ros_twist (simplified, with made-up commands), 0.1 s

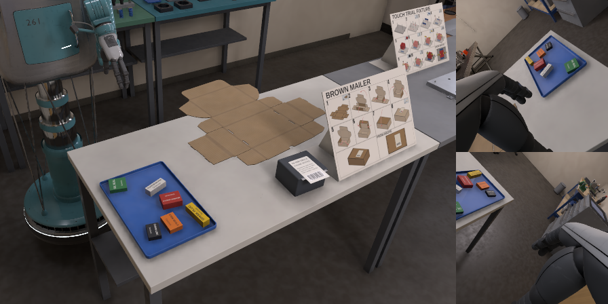R 472 -323 299, 0 0 -100, 100 0 0, 96, tips 15 -12 123, 21 106 124, 4 106 125. L 436 89 234, 0 0 -100, -100 0 0, 96, tips 15 12 123, 21 -106 124, 4 -106 125. Base. Camera 1635 -447 905, -60 53 -60, 63 78 6

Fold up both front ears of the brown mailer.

right_twist: {linear: {x: 0.000, y: 0.000, z: 0.000}, angular: {x: 0.00, y: 0.00, z: 0.00}}
right_gripper: {position: 0.096}
right_thumb: {thumb_x: 0.000, thumb_y: 0.000, thumb_z: 0.000}
right_index: {index_x: 0.000, index_y: 0.000, index_z: 0.000}
right_middle: {middle_x: 0.000, middle_y: 0.000, middle_z: 0.000}
left_twist: {linear: {x: 0.000, y: 0.000, z: 0.000}, angular: {x: 0.00, y: 0.00, z: 0.00}}
left_gripper: {position: 0.096}
left_thumb: {thumb_x: 0.000, thumb_y: 0.000, thumb_z: 0.000}
left_index: {index_x: 0.000, index_y: 0.000, index_z: 0.000}
left_middle: {middle_x: 0.000, middle_y: 0.000, middle_z: 0.000}
cmd_vel: {linear: {x: -0.001, y: 0.101}, angular: {z: -0.14}}
